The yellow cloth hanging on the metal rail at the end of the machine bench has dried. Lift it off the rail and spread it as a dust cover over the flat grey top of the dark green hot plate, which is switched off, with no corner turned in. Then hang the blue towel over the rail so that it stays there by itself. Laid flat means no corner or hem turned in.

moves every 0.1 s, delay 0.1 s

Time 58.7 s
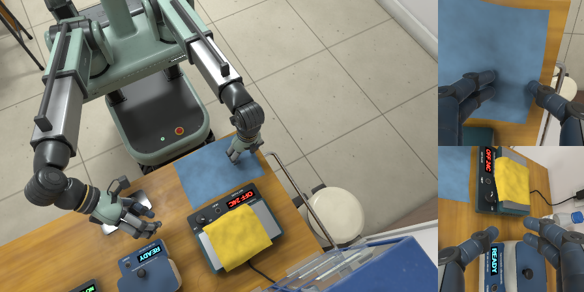C567 R459686279571569483539443428030t500476646i512523647m488523646e410652312 L520729338501600497589500546041t500530646i512472647m488472647e509673362

hold
L500500500
L500501500
L500503500
L500504500
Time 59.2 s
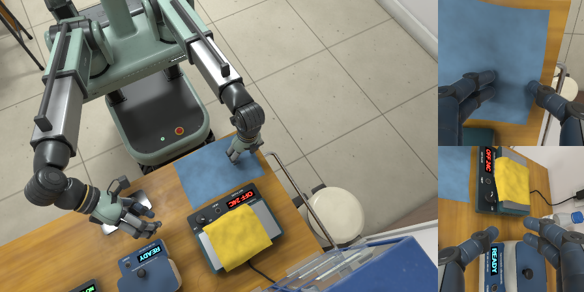C567 R459686279571569483539443428030t500476646i512523647m488523646e410652312 L520730338501600497589500546041t500530646i512472647m488472647e509674362

L500505500
L500505500
L500506500t500499500
L500499500
Lt500499500i500501500
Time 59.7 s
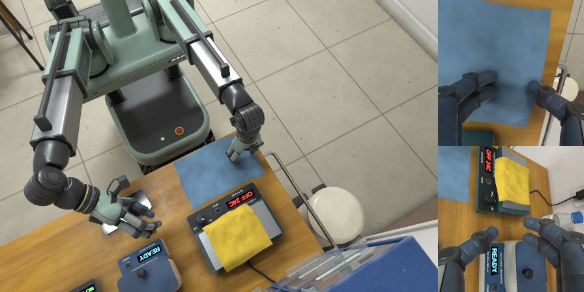C567 R459686279571569483539443428030t500476646i512523647m488523646e410652312 L520731338501600497589500546041t500530646i512472646m488472647e509675362

hold
hold
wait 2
Lt500495500i500505500m500505500
L500500501
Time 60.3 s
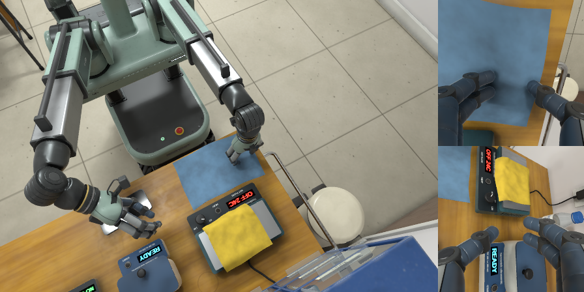C567 R459686279571569483539443428030t500476646i512523647m488523646e410652312 L520731338501600497589500546039t500528646i512473646m488472647e509674362

L500501501t500495500m500505500
Lt500495500i500505500m500505500
L500501500t500495500i500505500m500505500
L500502500t500495500m500505500
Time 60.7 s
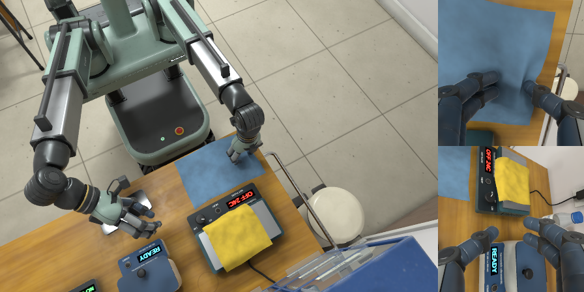C567 R459686279571569483539443428030t500476646i512523647m488523646e410652312 L520731338501600497589500546027t500522646i512478646m488479647e509674362

Lt500495500i500505500m500505500
Lt500495500i500505500m500505500
L500501500t500495500m500505500
Lt500495500i500504500m500506500
